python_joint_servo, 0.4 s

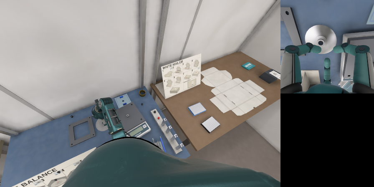R joints -10 17 86 33 -82 123, 495 132 66, -1 -1 -100, -37 -93 1, 37, tips 0 -26 136, 23 13 137, -23 13 137. Torso joints 804. Base. Camera 99 -22 839, 56 -18 -81, -30 -95 0
arm.servo_j([-0.172, 0.298, 1.503, 0.581, -1.428, 2.148])
arm.gripper.move(0.037)
arm.move_thumb(0.000, -0.026, 0.136)
arm.move_index(0.023, 0.013, 0.137)
arm.move_middle(-0.023, 0.013, 0.137)
torso.move(0.804)
base.move(0.000, 0.000, 0.000)

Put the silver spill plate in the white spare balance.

arm.servo_j([-0.232, 0.303, 1.351, 0.581, -1.262, 2.114])
arm.gripper.move(0.036)
arm.move_thumb(0.000, -0.027, 0.137)
